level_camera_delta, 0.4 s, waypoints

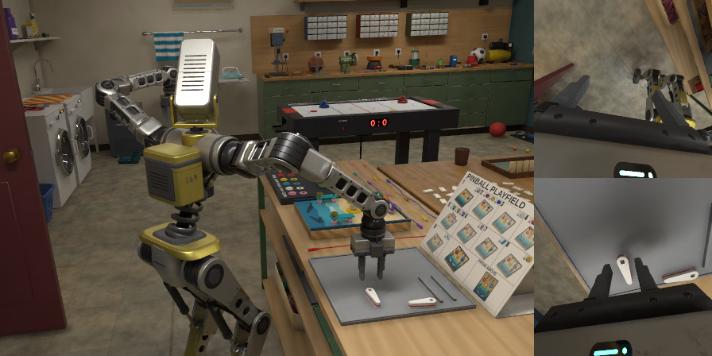R 270 676 1131, 0 100 0, 100 0 9, 40. L -414 389 1955, 0 100 0, 76 0 -66, 110. Base. Camera 748, -1 32 95, 100 3 0

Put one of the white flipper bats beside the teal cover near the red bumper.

R498510490500492500500 L500500500 B500500500
